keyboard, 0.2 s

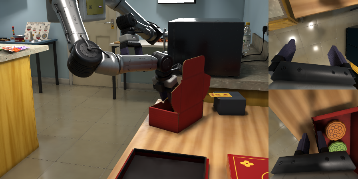R 144 375 1220, 22 94 26, 76 0 -65, 26. L -8 233 1441, 19 93 -30, -62 -12 -78, 94. Base. Camera 453, 0 27 96, 100 0 0

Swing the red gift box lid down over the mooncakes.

R> a8 r40 s5 l1
